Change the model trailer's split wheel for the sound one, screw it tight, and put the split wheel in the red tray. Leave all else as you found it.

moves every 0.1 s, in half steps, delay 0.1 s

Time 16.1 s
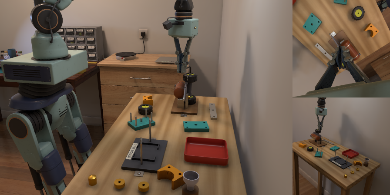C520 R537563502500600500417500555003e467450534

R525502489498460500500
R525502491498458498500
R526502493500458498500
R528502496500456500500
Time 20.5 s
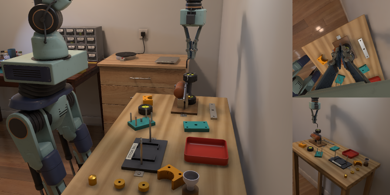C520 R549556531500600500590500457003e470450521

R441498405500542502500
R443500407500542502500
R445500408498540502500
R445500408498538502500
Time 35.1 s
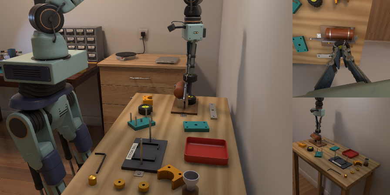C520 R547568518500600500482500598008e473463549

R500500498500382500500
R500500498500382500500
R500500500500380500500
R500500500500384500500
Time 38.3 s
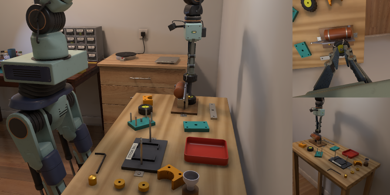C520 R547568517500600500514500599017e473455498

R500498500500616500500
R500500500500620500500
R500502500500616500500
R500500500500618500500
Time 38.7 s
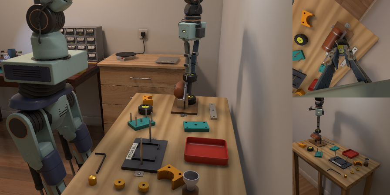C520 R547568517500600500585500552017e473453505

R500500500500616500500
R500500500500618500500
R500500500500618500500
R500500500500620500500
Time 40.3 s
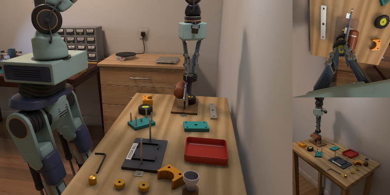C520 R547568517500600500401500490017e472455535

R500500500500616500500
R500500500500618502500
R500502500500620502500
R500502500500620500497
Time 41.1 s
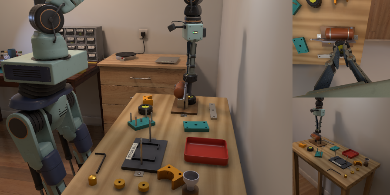C520 R547568517500600500496500600014e473463549

hold
hold
hold
hold
R500502500500500500493
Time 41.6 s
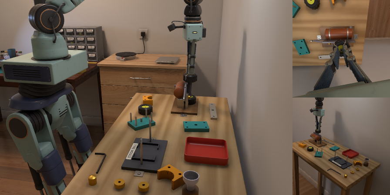C520 R547568517500600500497500600014e473463550

R500502500500500500493
R500502500500500500497
R500502498500500500497
R500502498500472500500
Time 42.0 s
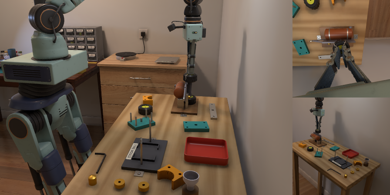C520 R547568518500600500497500600008e473463550

R500500498500426500500
R500500500500394500500
R500500500500382500500
R500500500500380500500
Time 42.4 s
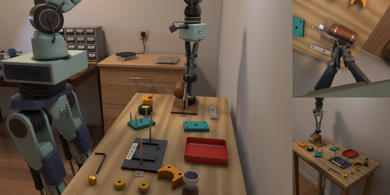C520 R547568518500600500442500581008e473461546

R500500500500382500500
R500500500500384500500
R500500500502384500500e501488469
R500500500502384500500
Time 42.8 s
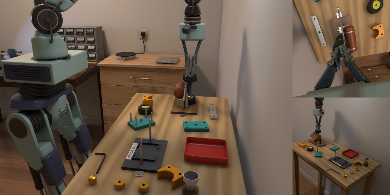C520 R547568518500600500400500506008e472456538

R500500500500380500500
R500500500500382500500
R500500500500382500500
R500500500500384500500
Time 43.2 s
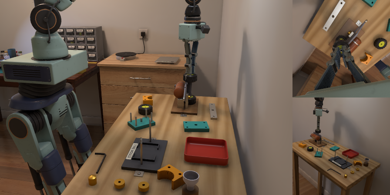C520 R547568517500600500434500425008e472454530

R500500500500384500500
R500500500500380500500
R500500500500380500500
R500500500500380500500
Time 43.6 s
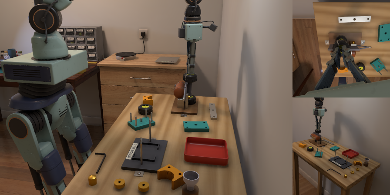C520 R547568517501600500517500401008e472452523

R500500500500382500500e502500472
R500500500500382500500
R502500500500382500500
R502500500500382500500
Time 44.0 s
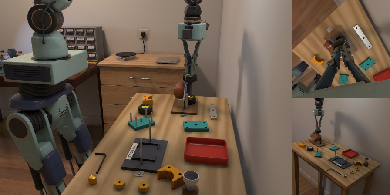C520 R547568517500600500588499452008e472452516

R502500500500384500500
R502500500500380500500
R502500500500380500500
R502500500500382500500
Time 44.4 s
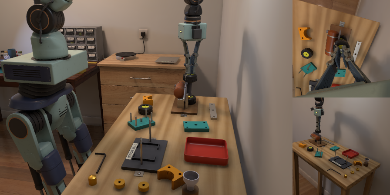C520 R547568517500600500592500539008e473453508

R502500500500384500500
R502500500502382498500
R502500500502382498500e501508469
R502498500500410500506
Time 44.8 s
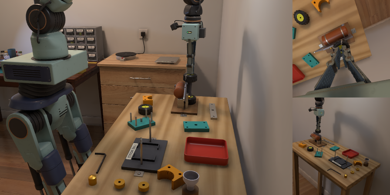C520 R547568517500600500527500596008e473455500

R502498502500458500500
hold
R498502500
R498500498500528500503
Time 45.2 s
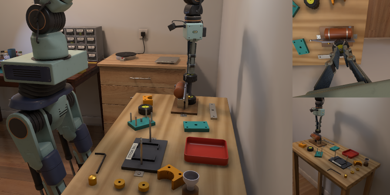C520 R547568518500600500497500600014e474456497

R500498498500574500500
R500498502500608500500
R500498502500618500500
R500498500500618500500
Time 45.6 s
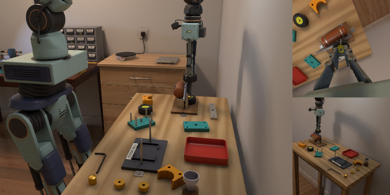C520 R547568518500600500553500585017e473454501

R500500500500618500500
R500502500500618500500
R500500500500618502500
R500500500500616502500
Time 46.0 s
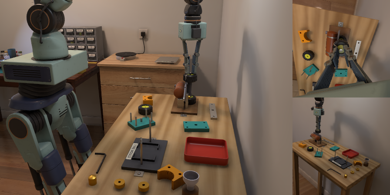C520 R547568517500600500599500510017e473453509

R500500500500616500500
R500500500500620500500
R500500500500618500500
R500502500500620500500e499500541
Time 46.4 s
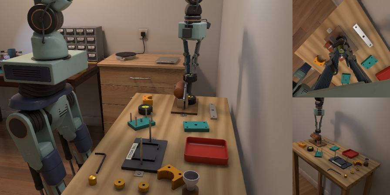C520 R547568517500600500570500429017e472452515

R498500500500618500500
R500500500500618500500
R500502498500618502500
R500502500500618502500
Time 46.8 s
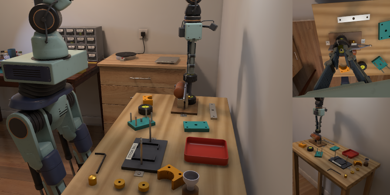C520 R547568517500600500488500401017e472452523

R500500500500618500500
R498500500500618500500
R498500500500616500500
R500500500498618500500
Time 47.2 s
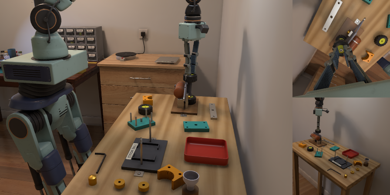C520 R547568517500600501415500447017e472454530

R500500500500620500500
R500502500500618500500e502518539
R500502500500618502500
R500500502500618500500
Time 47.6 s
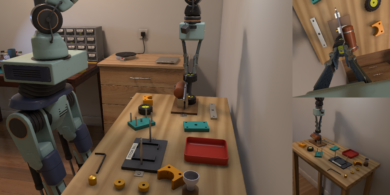C520 R547568517500600500406500533017e472457538

R500500500500620500500
R500502498500618500497
R500506500500618502500
R500504500498592500500
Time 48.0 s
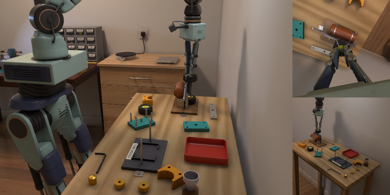C520 R547568517500600500468500595014e472461545

R500502500498544500500
R500502500500512500500
hold
hold
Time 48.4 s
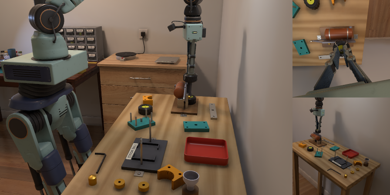C520 R547568517500600500498500600014e473463549

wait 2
R500502500500500500493
R500502500500500500493
R500502500500500500493
hold
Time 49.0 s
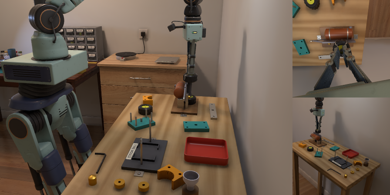C520 R547568518500600500497500600009e473463549

R500502498500474500500
R500500500500426500500e499490485
R500498500500394500500
R500498500500386500500
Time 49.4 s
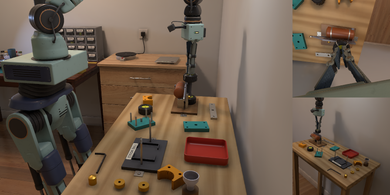C520 R547568518500600500472500596008e473462547

R500498500500386500500
R500498500500386500500
R500498500502386500500
R500498500502384500500
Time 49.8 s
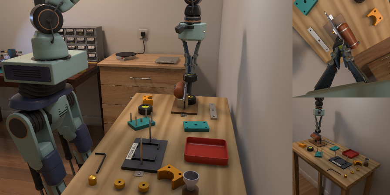C520 R547568518500600499409501541008e472458540

R500500500500384500500
R500500500500384500500
R500500500502384500500
R500500500502384500500e500492471
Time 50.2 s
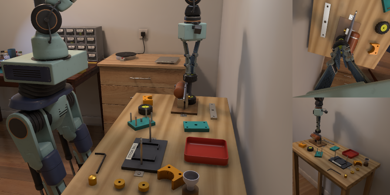C520 R547568518500600499410500456008e472455532

R500500500500384500500
R500500500500386500500
R500500500500386500500
R500500500500382500500
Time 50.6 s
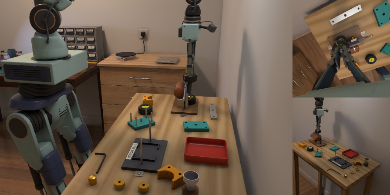C520 R547568517500600500476500403008e472453526

R500500500500384500500
R500500500502386500500
R500500500502384500500
R500500500500386500500
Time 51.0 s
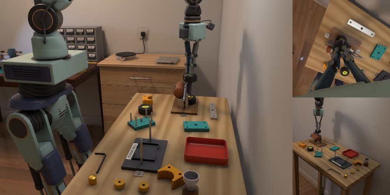C520 R547568517500600500561500420008e472452518

R500500500500384500500
R500500500500386500500
R500500500500384500500
R500500500500386500500e502504474
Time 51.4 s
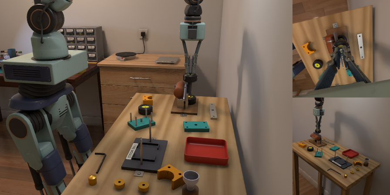C520 R547568517500600500600500496008e473453510

R502500500500384500500
R502500502502386500500
R500500500502386500500
R500500500500384498500
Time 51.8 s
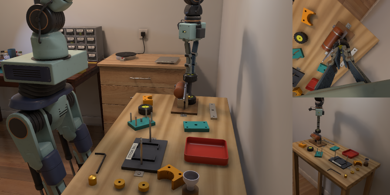C520 R547568517500600500568501573008e473454504

R500496500500410498500
R500488500500458500500
R502484500
R500482502
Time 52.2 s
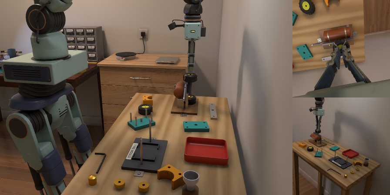C520 R547567517500600500511500599008e473455498

R500486502
R500492500
hold
hold
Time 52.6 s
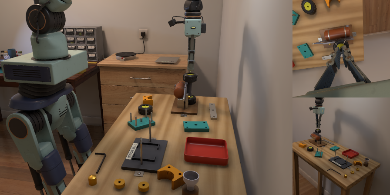C520 R547564518500600500511500599008e472454498

hold
R483486494
R464474488500502500500
R435476479500504500500
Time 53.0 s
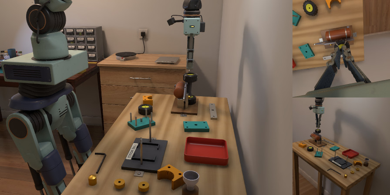C520 R545562517500600500512500599008e471452498

R412486472502506500500
R403494468502506500500
R399498467500506502500
R398500469500506502500
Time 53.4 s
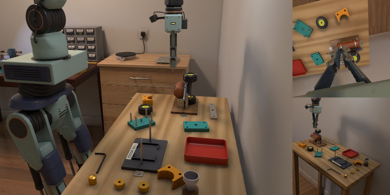C520 R526559511501600500516499599008e456442496

R398502469500504502500
R399510467500504502500
R405522469500506502500
R424548475500508502500
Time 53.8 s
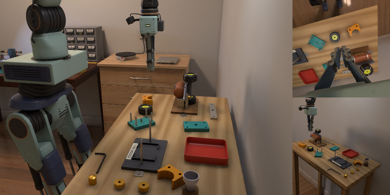C520 R504561504501600500520500598008e440433499

R444574484500506502500
R471592492502506502500e556524480
R490596498500506502500
R500580500
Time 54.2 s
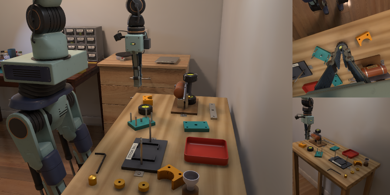C520 R493578501500600501525499597008e442434497

R500562502500502500500
R498532500
hold
hold
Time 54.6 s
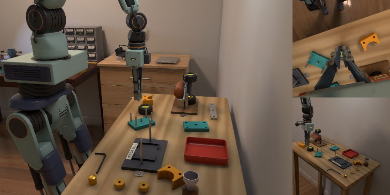C520 R493589501500600500526500597008e454441494

hold
R522506495
R540514486
R536516487
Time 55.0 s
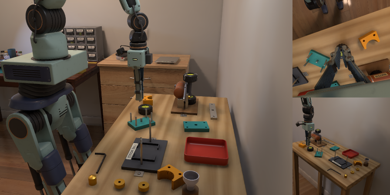C520 R496590500500600500526500596008e455442494

R523514491
R511514496
R504516499
R500516500
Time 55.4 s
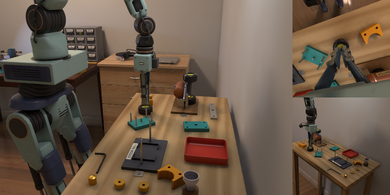C520 R501593498500600500526500597008e460445492

R500514500
hold
R500502500
hold
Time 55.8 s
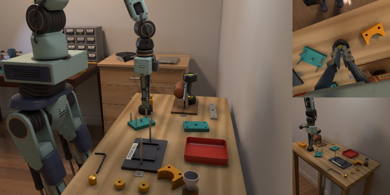C520 R501596498500600500526500596008e462447492

hold
hold
R500496500
R500494500500500500508
hold
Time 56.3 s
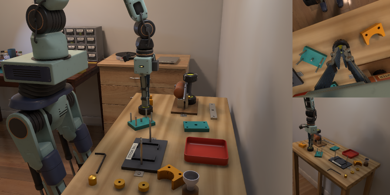C520 R501595498500600500526500596008e462447492

R500498500
hold
R500494500500500500540
R500472500500500500540
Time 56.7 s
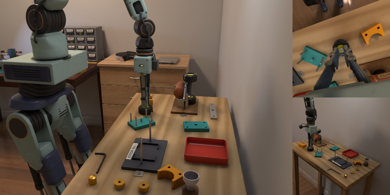C520 R500595498500600500526500596018e462446492

R500444500500500500540
R500420500500500500540
R502406500500498500529
R515404505
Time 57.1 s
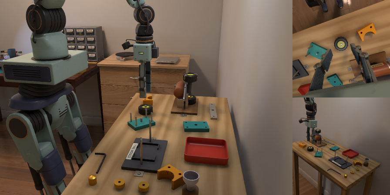C520 R501581498500600500526500597069e452440492

R534414514500498502500
R560434526500496502500
R582458535
R592482539
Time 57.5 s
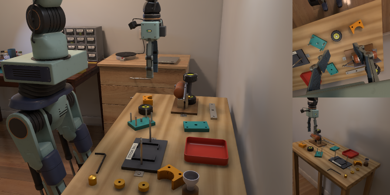C520 R510564502500600500524500597076e444435496

R598496540500498500500e569534503
R598500540e570540507
R595500542500498498500e568544509
R590502538500498498500e563544510
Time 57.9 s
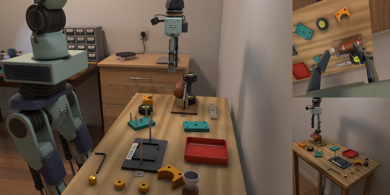C520 R531562511499600500523501597076e458443496

R581504534e559544513
R558510525500498498500
R536514514
R515522505
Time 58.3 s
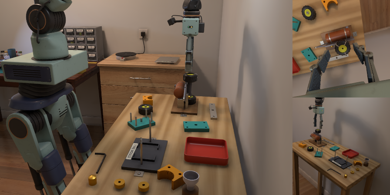C520 R546564517499600500521500598076e471452499

R504534501
R500538500
R500536500
R500522500
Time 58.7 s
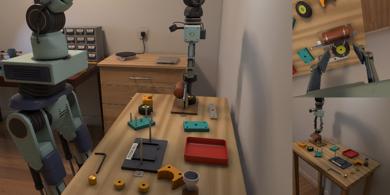C520 R547571518500600500521500598076e474456499

hold
hold
R500500500500500500474
hold
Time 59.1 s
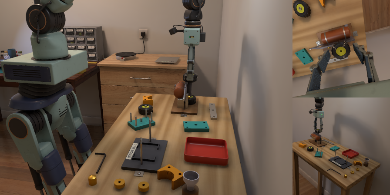C520 R547573518500600500521500598076e475457499

hold
hold
R500500502
hold
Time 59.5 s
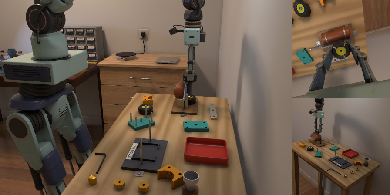C520 R547573517500600500521500598056e475457499

R500498502500500500492
R500486502
R500472502
R500464502
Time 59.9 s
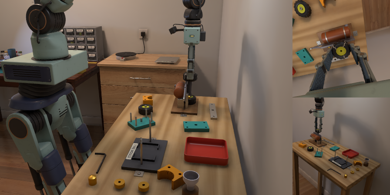C520 R547571517500600499521501598055e475457499

R500468502
R500480502
hold
hold
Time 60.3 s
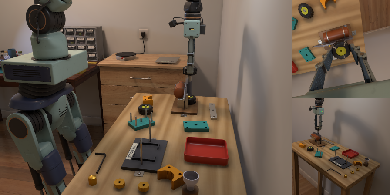C520 R547565518500600500521500598055e473454499

hold
R496484491500524500500
R490470481500550500500
R474470461500574500500
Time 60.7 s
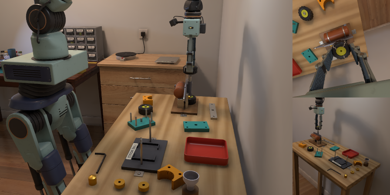C520 R547563516500600500533500594055e472453499

R460480440500592500500
R449490423502602500500
R443498416502606502500
R440502411500608502500
